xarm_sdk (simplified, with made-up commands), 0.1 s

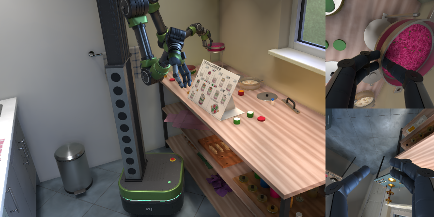R 350 -621 1234, 28 -42 -87, 36 88 -31, 36, tips 0 -27 145, 12 26 147, -12 26 147. L 468 692 1003, 24 20 -95, 70 64 31, 0, tips 0 7 144, 12 -7 146, -12 -7 146. Base. Camera 461 -1870 1762, -15 88 -45, 99 12 -9
right.set_servo_cartesian([350.4, -621.0, 1233.9, -160.3, 23.2, 166.0])
right.set_gripper_position(242)
right.move_thumb(0.0, -27.0, 145.5)
right.move_index(11.5, 26.1, 146.9)
right.move_middle(-11.5, 26.1, 146.9)
left.set_servo_cartesian([467.6, 691.6, 1003.5, 161.7, 0.6, 132.0])
left.set_gripper_position(0)
left.move_thumb(0.0, 6.8, 144.4)
left.move_index(11.5, -6.5, 145.7)
left.move_middle(-11.5, -6.6, 145.7)
base.move(0.0, 0.0, 0.0)

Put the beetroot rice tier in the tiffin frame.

right.set_servo_cartesian([350.6, -620.9, 1234.0, -160.3, 23.1, 166.0])
right.set_gripper_position(243)
right.move_thumb(0.0, -27.2, 145.9)
right.move_index(11.5, 26.0, 147.0)
right.move_middle(-11.5, 26.0, 147.0)
left.set_servo_cartesian([467.2, 690.4, 983.8, 161.1, 0.6, 131.9])
left.move_thumb(0.0, -30.4, 113.8)
left.move_index(11.5, 23.8, 126.1)
left.move_middle(-11.5, 24.3, 125.9)
base.move(-0.1, 0.1, 0.0)
